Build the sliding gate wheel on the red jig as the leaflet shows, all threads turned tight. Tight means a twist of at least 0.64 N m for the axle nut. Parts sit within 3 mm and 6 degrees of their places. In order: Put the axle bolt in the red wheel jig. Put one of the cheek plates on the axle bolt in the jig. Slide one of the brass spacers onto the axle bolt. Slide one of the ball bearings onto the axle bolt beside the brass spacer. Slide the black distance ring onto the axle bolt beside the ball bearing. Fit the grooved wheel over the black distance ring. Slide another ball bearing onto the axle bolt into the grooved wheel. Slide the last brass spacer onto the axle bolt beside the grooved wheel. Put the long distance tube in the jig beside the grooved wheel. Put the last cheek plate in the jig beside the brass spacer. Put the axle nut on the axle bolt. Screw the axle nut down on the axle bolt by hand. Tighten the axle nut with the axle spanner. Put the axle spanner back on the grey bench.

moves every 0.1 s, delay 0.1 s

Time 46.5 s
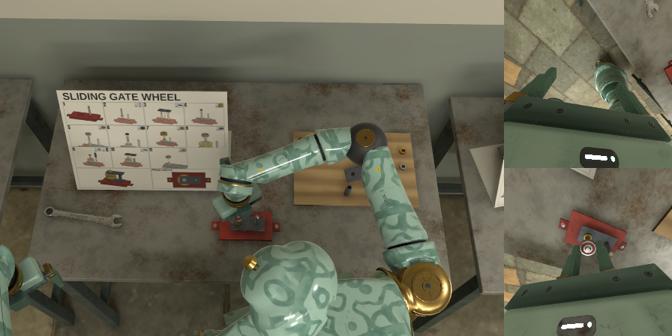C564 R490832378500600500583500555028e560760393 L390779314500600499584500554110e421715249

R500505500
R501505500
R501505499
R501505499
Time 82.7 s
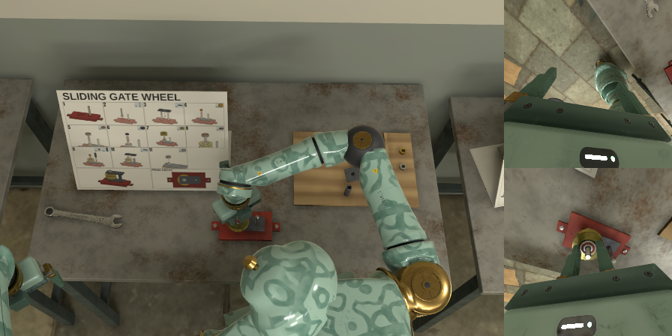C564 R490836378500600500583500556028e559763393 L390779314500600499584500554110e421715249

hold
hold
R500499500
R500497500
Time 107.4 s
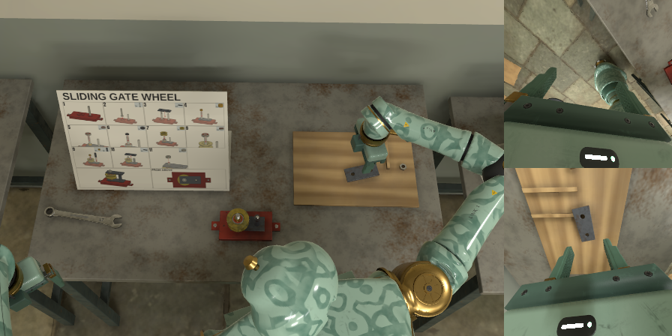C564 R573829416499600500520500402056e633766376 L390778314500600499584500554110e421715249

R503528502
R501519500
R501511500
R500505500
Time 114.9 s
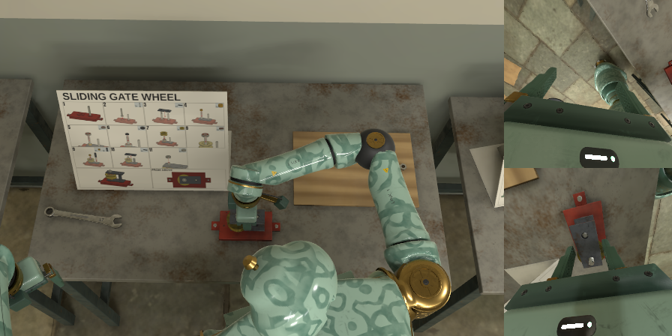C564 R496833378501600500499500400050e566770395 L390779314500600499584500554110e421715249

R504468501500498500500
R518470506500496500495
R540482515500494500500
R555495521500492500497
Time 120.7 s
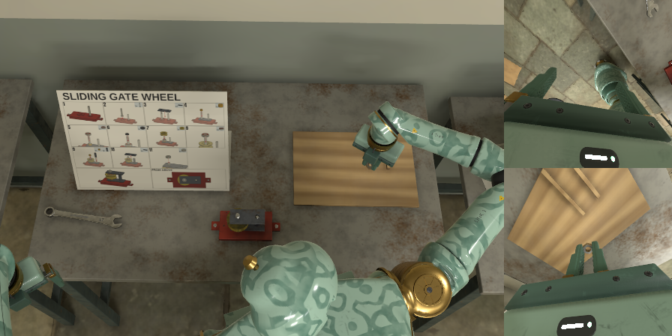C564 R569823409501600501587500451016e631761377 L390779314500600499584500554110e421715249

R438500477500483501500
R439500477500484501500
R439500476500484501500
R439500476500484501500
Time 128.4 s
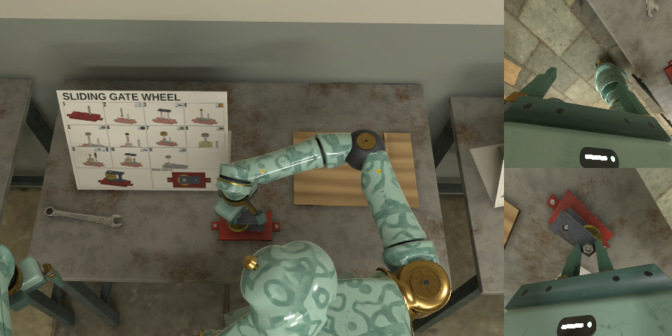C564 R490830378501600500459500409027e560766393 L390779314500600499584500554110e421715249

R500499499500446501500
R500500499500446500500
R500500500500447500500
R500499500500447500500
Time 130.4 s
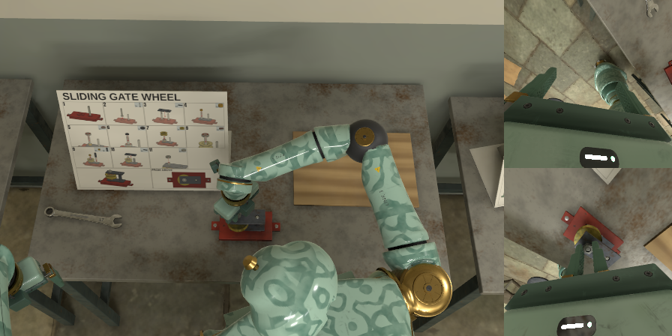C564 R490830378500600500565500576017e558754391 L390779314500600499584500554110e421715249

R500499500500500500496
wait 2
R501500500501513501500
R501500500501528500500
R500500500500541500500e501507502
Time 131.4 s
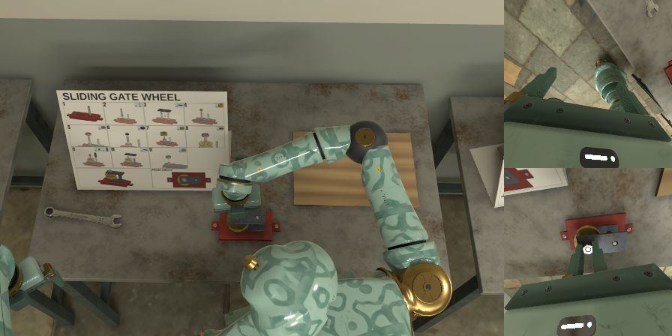C564 R490830378501600500599499490016e559757392 L390779314500600499584500554110e421715249

R500500499500552501500
R500500500500552501500e502510502
R500500500500553500500
R500500500500553500500
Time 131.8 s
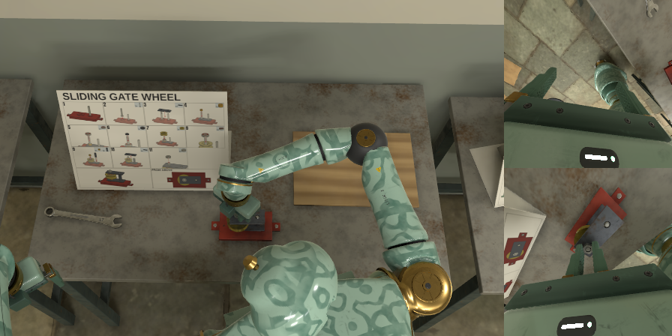C564 R490830378500600500570500429016e560760393 L390779314500600499584500554110e421715249

R500500500500553501500
R500500500500553501500
R500500500500553500500e502513502
R500500500500553500500
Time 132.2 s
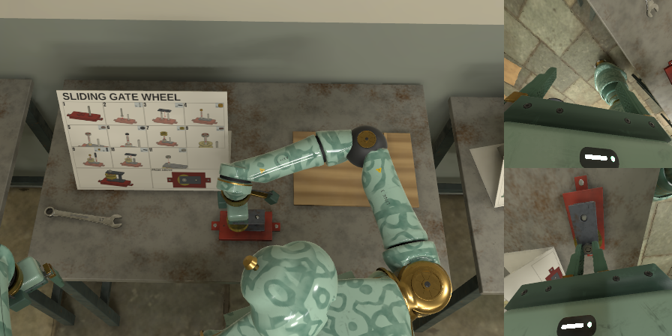C564 R490830378500600500499500400016e560764393 L390779314500600499584500554110e421715249

R500500500500553500500
R500500500500552500500
R500500500500552500500
R500500500501553500500
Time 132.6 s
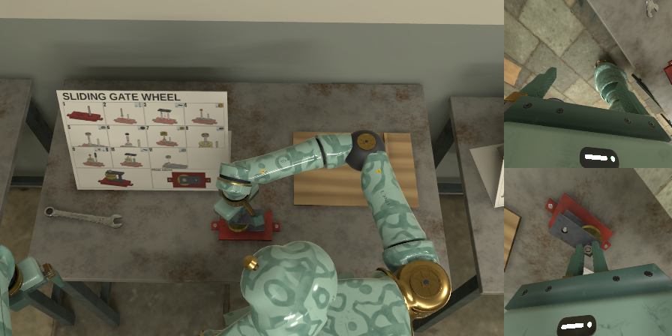C564 R490830378500600499421500438016e561770394 L390779314500600499584500554110e421715249

R501501500501553500500
R501501500500552500500e502516500
R501501500500553500500
R500501500500553500500
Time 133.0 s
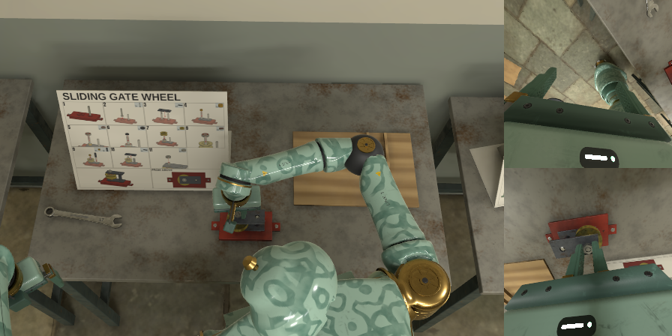C564 R490830378500600500400500503016e561775394 L390779314500600499584500554110e421715249

R500501500500552500500
R501501500500553500500
R501501500500551500500
R501501500500544500500
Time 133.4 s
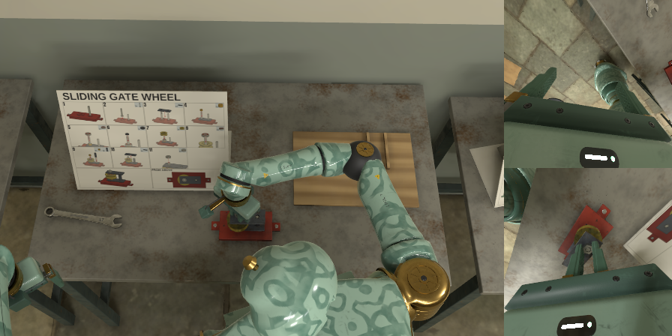C564 R490830378500600500439500579016e561782393 L390779314501600499584500554110e421715249

R501501500500534500511e499513497
R501501500500519500500
hold
hold
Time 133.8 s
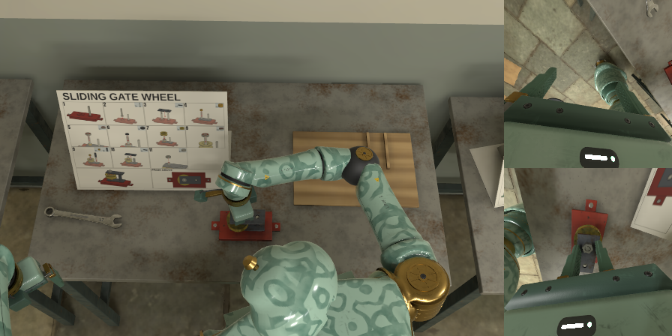C564 R490831378500600500468500595027e561786392 L390779314500600499584500554110e421715249

R500500500500498500500
R500499500500492500500
R500499499500483500500
R500499499500467500500
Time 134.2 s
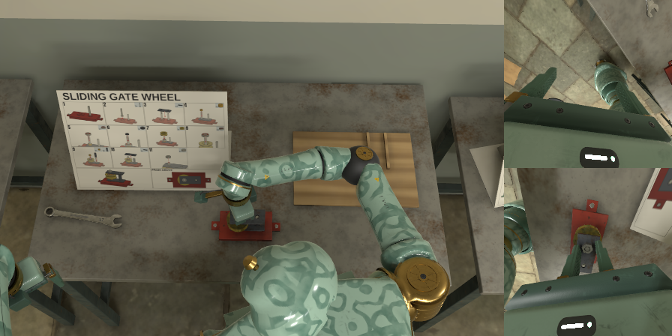C564 R490831378500600500456500590027e561785392 L390779314500600499584500554110e421715249

R500500500500453500500
R500499500500447500500
R500499500500447500500
R501499500500446500500
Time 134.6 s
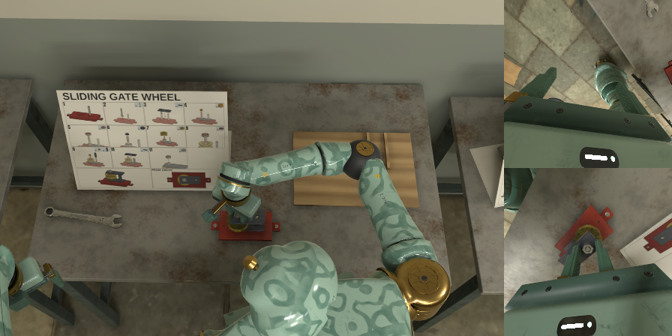C564 R490831378500600500407500536027e561778393 L390779314500600499584500554110e421715249

R501499499500446500500
R500499499500446500500
R500499500500447501500
R500499500500446501500e500491500
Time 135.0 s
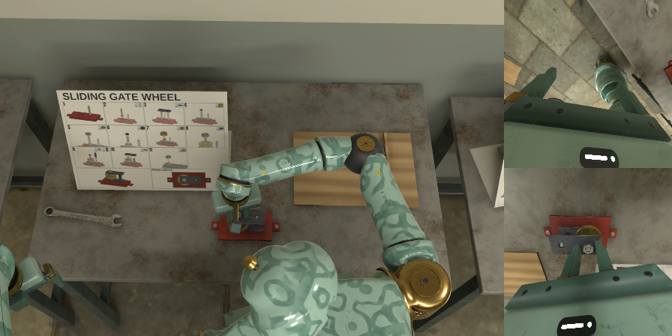C564 R490831378501600500406501467027e561773394 L390779314500600499584500554110e421715249

R501500500500446500500
R500500500500447500500
R500499499500447500500
R500499499500446500500
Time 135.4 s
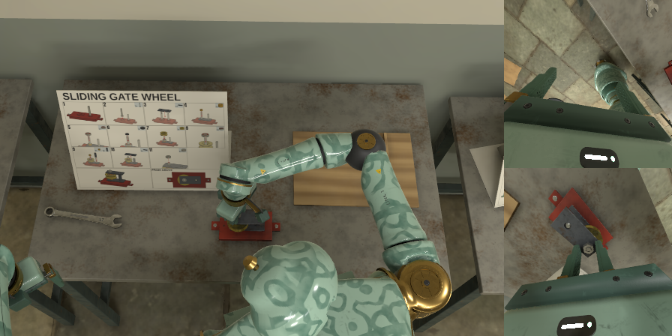C564 R490831378500600500459500409027e561768394 L390779314500600499584500554110e421715249

R500499500500446500500
R500499500500447500500
R500499500500446500500
R500499499500446500500
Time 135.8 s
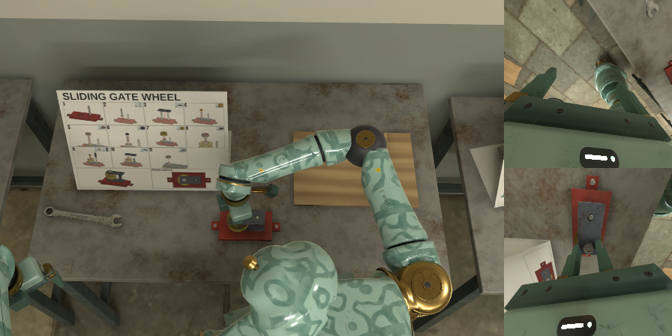C564 R490831378501600500538500407027e560763393 L390779314500600499584500554110e421715249

R500499500500446501500
R501500500500447500500
R501500500500447500500
R500499499500446500500
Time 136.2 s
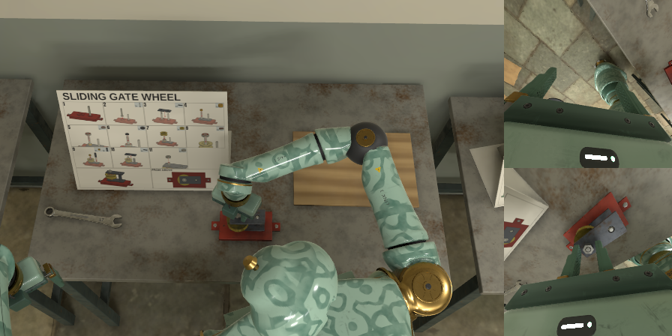C564 R490831378500600500596500473027e559758392 L390779314500600499584500554110e421715249

R500499500501446500500
R500499500501447500500e498497499
R500499500500448500500
R500499500500455500500
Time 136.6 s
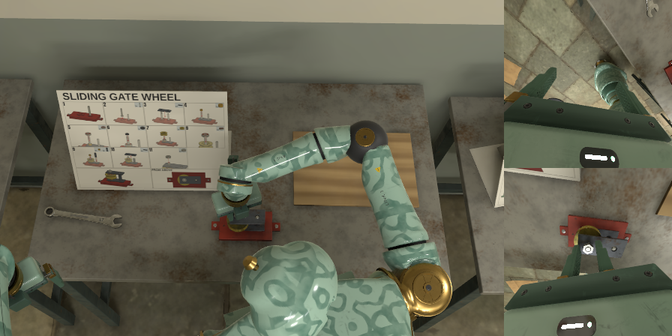C564 R490831378500600500586500550027e559756392 L390779314500600499584500554110e421715249

R500500500500466500500
R500500499500481500500
hold
hold
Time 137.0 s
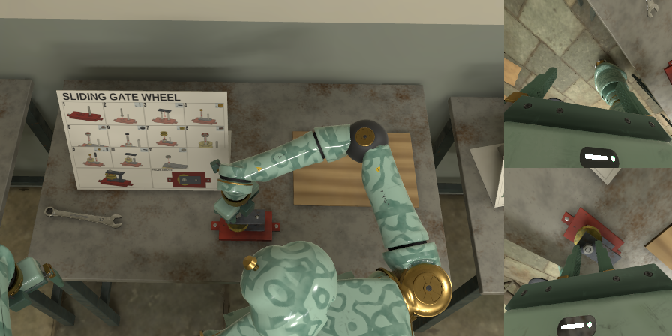C564 R490831378499600500566500575027e559755391 L390779314500600499584500554110e421715249

R501500499500500500485
hold
hold
R500499500
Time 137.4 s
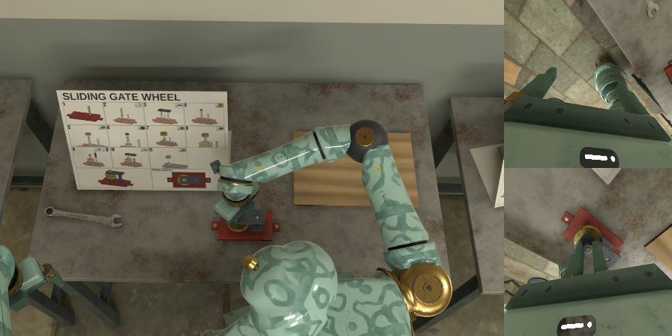C564 R490831378499600500565500576016e559755391 L390779314500600499584500554110e421715249

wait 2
R500499500500513500500
R500499500500528500500
R501500500500540500500
R501500500500548500500
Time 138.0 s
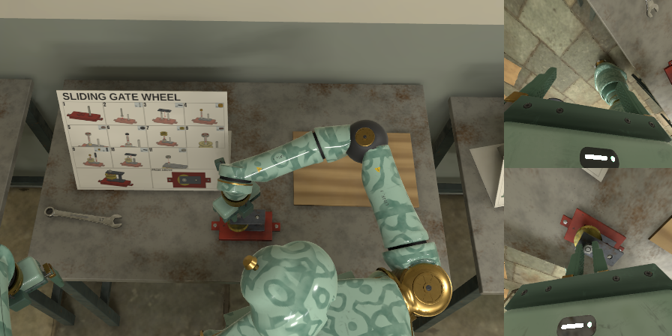C564 R490831378500600500579500561016e559755391 L390779314500600499584500554110e421715249

R500500500500552500500
R500500500500552500500
R500500500500553500500
R501500500500553501500
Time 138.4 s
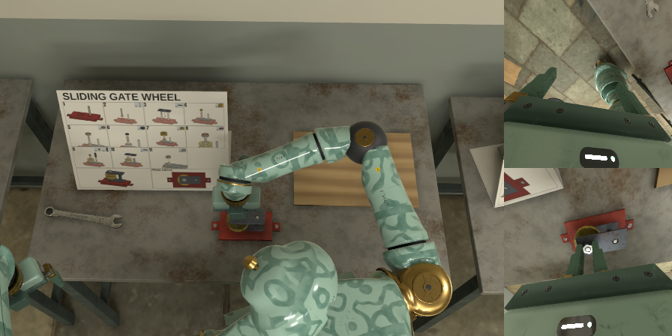C564 R490831378501600500598500480016e559758392 L390779314500600499584500554110e421715249

R501500500500552501500
R500500500500553500500e501512502
R500500500500553500500
R500500500500553500500
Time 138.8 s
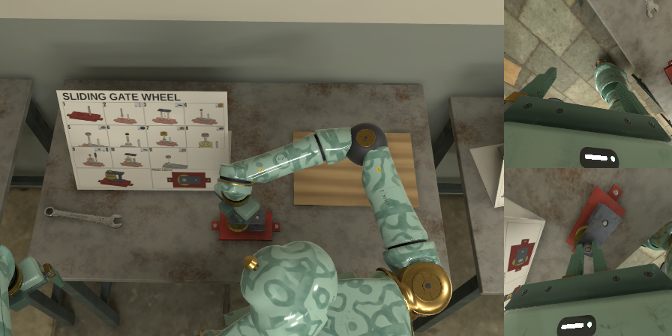C564 R490831378501600500563500422016e560761393 L390779314500600499584500554110e421715249

R500500500500553500500
R500500500500552500500
R500500500501552501500
R500500500501553501500
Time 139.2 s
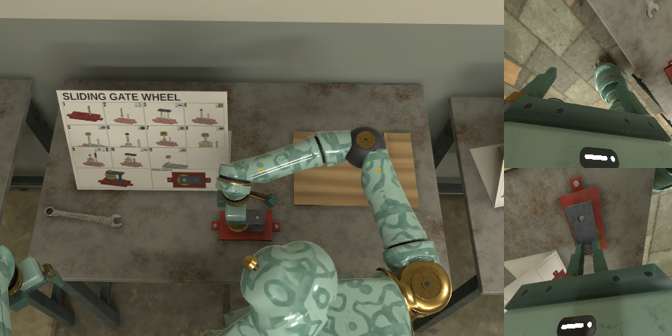C564 R490831378501600499489500401016e560765393 L390779314500600499584500554110e421715249

R501500500500553500500
R500500500500553500500
R500500500500552500500e500515500
R500500500500552500500
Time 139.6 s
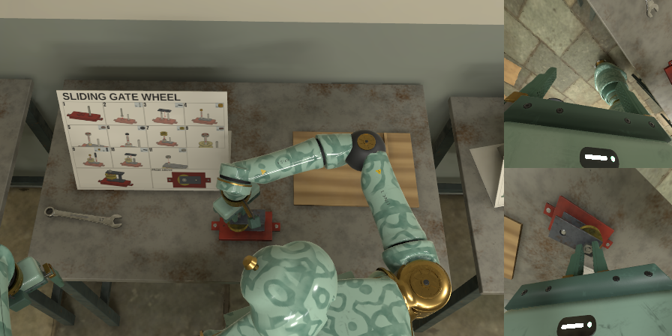C564 R490831378500600500421500439016e561770394 L390779314500600499584500554110e421715249

R501500500500552500500
R501501500500553500500
R500501500500553500500
R500501500500553500500
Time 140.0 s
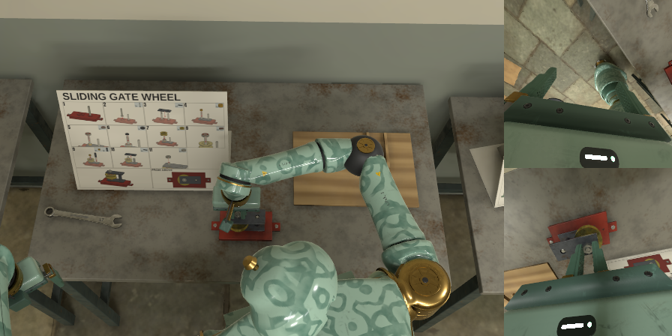C564 R490831378500600500403500523016e561777393 L390779314500600499584500554110e421715249

R500501500500552500500
R500501500500551500500
R501501500501543501500
R501501500501533501511e500514498
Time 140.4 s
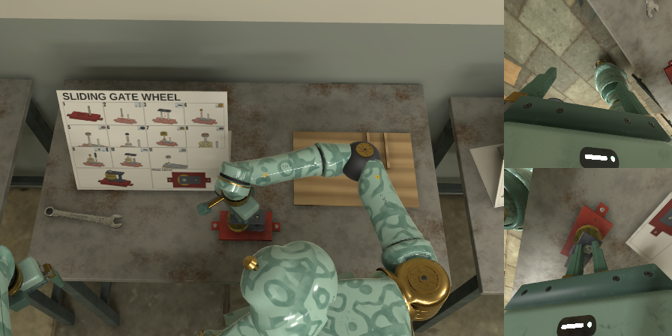C564 R490831378500600499440501580016e561782393 L390779314500600499584500554110e421715249

R500501500500519500500
hold
hold
R501499499500498500500
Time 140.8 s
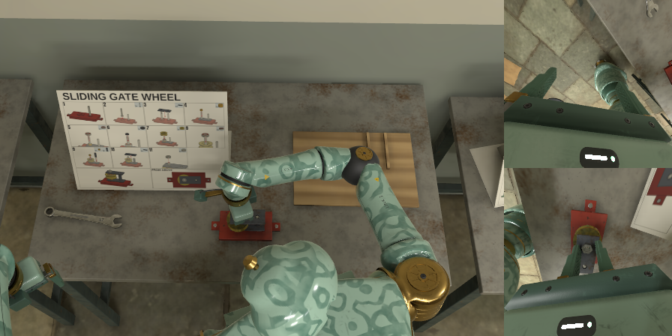C564 R490831379500600500468500595027e561785392 L390779314500600499584500554110e421715249

R501499499500492500500
R500500500500483500500
R500500500500467500500
R500499500500453500500
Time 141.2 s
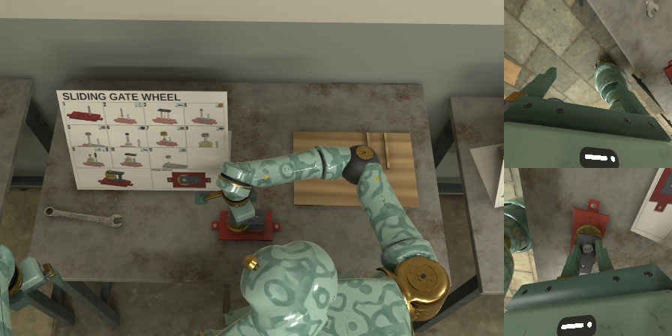C564 R490831378500600500450500587027e561783393 L390779314500600499584500554110e421715249

R500499499500447500500
R500499499500447500500
R500499500500447501500
R501499500500447501500
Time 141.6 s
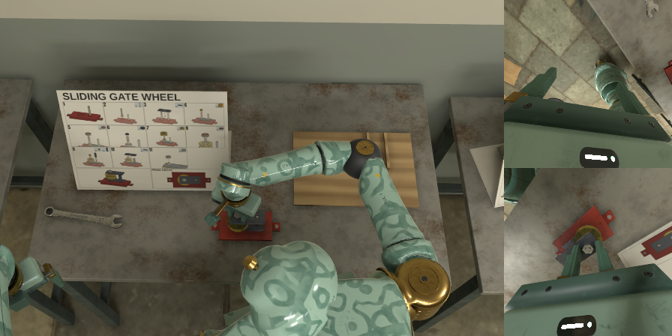C564 R490831378500600500407501536027e561778393 L390779314500600499584500554110e421715249

R501499500500447500500
R500499500500447500500
R500499500500447500500
R500499500500446500500
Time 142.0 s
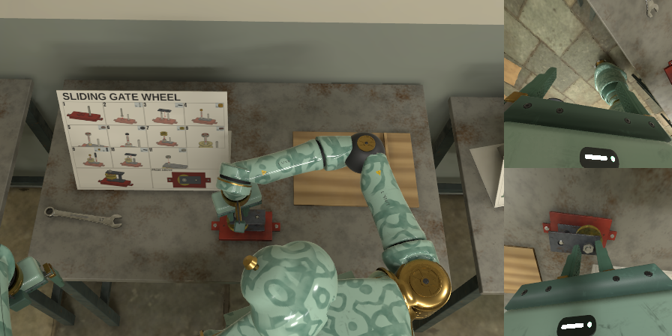C564 R490831378500600499409500458027e561771394 L390779314500600499584500554110e421715249

R500499499500446501500
R500499499500446501500e501493500
R500499500501447500500
R500500500501446500500
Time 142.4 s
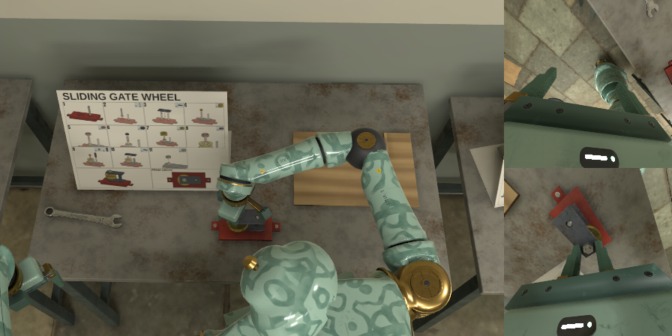C564 R490831378500600500478500402027e560766393 L390779314500600499584500554110e421715249

R500500500500446500500
R501499499500446500500
R500499500500446500500
R500499500500447500500
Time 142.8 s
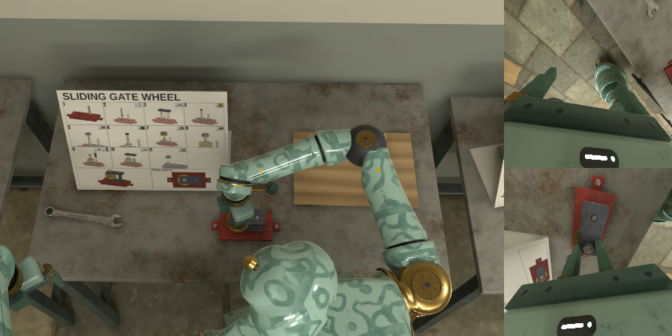C564 R490831378500600500547500412027e560762393 L390779314500600499584500554110e421715249

R500499500500447500500
R500499499500447500500
R500500500500446500500
R501500500500446500500
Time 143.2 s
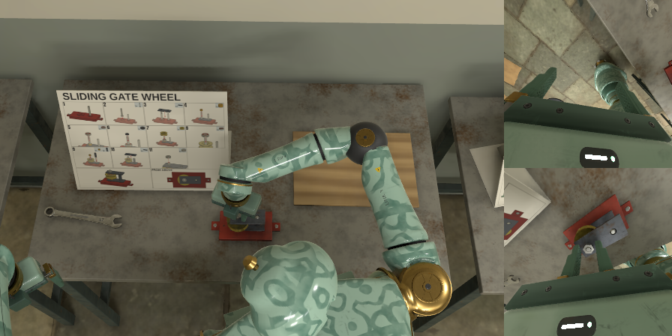C564 R490831378500600500598500483027e559757392 L390779314500600499584500554110e421715249

R501499500500447500500
R500499500501448500500
R500499499501455500500
R500500499500465500500
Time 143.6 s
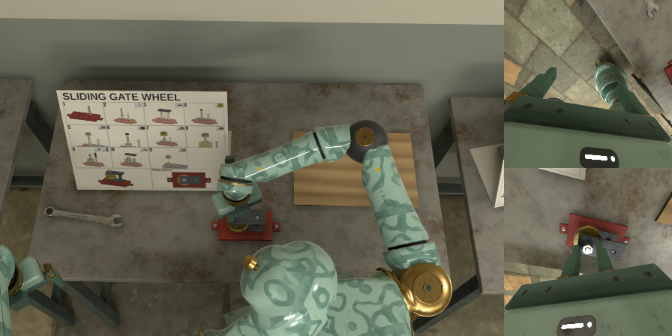C564 R490831378500600500582500557027e559754391 L390779314500600499584500554110e421715249

R500500500500481500500
hold
hold
R500499499500500500485
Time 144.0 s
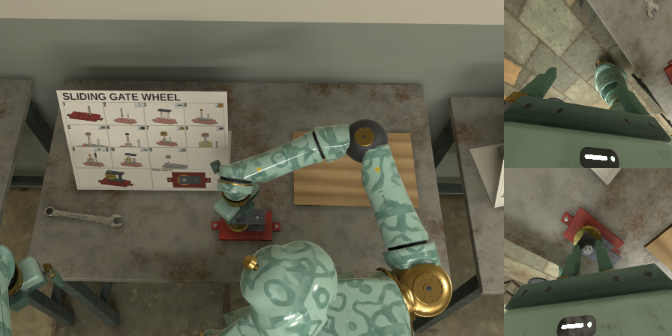C564 R490831378500600500566500575027e558754391 L390779314500600499584500554110e421715249

hold
hold
hold
hold
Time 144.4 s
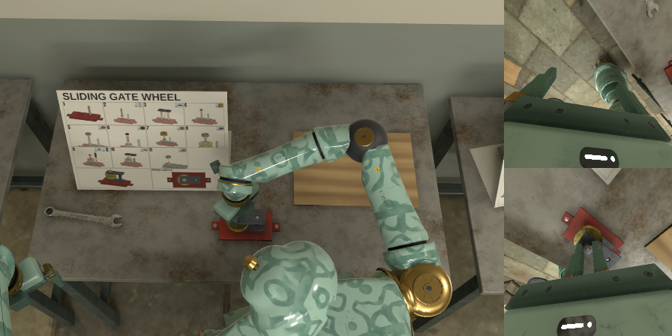C564 R490831378500600500566500575016e558754391 L390779314500600499584500554110e421715249

hold
R501499500500513500500
R501499500500528500500
R500500500500540500500
R500500500500548500500e501509502
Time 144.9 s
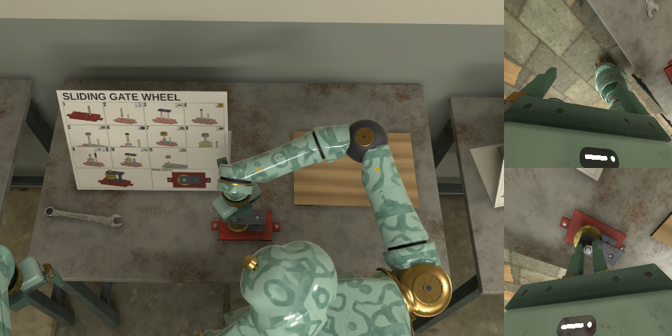C564 R490831378500600500584500555016e559754391 L390779314500600499584500554110e421715249

R501500500500552500500
R501500500499553500500
R500500499499553500500
R500500499500552500500
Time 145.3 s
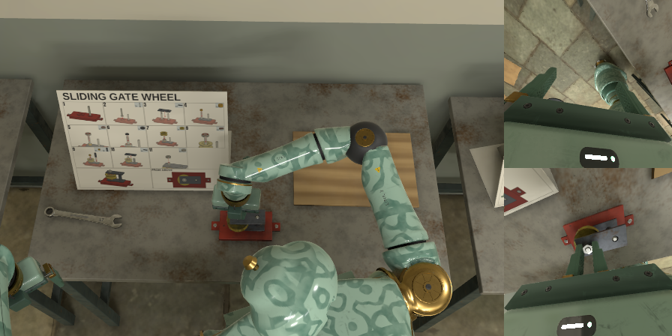C564 R490831378501600500596499471016e559758392 L390779314500600499584500554110e421715249

R500500499500553501500
R500500500500553501500
R500500500500553500500
R500500500500552500500
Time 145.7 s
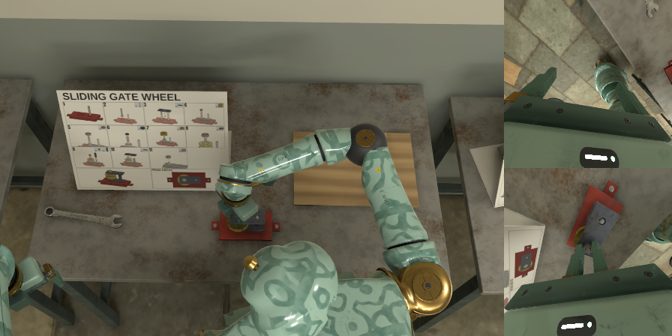C564 R490831378501600500546499411016e560762393 L390779314500600499584500554110e421715249

R500500500500552500500
R500500500500553501500e503513502
R500500500501553501500
R500500500501552500500
